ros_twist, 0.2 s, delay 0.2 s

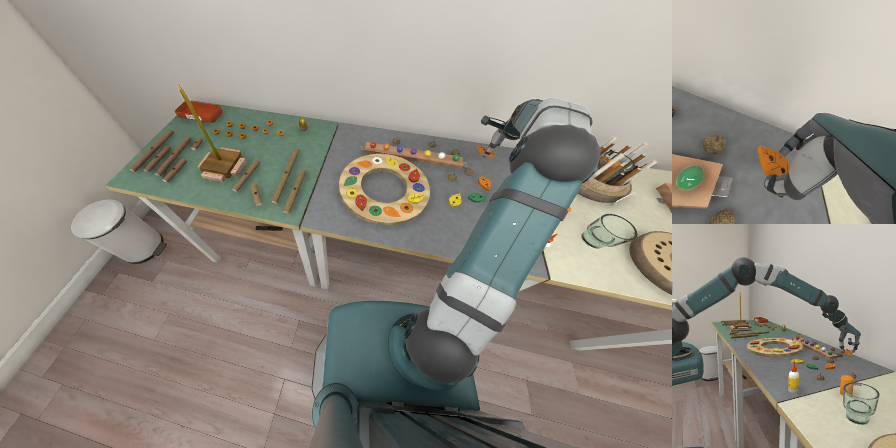R 712 -317 64, 5 6 -100, 83 -55 1, 19, tips 15 23 124, 15 71 125, 6 43 65. Base. Camera 9 177 628, 53 4 -85, 7 -100 0

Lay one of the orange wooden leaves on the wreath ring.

twist: {linear: {x: -0.030, y: 0.235, z: 0.012}, angular: {x: -0.03, y: -0.03, z: 0.33}}
gripper: {position: 0.005}
thumb: {thumb_x: 0.000, thumb_y: 0.000, thumb_z: 0.000}
index: {index_x: 0.000, index_y: 0.000, index_z: 0.000}
middle: {middle_x: 0.000, middle_y: 0.005, middle_z: -0.003}
cmd_vel: {linear: {x: 0.000, y: 0.000}, angular: {z: 0.00}}
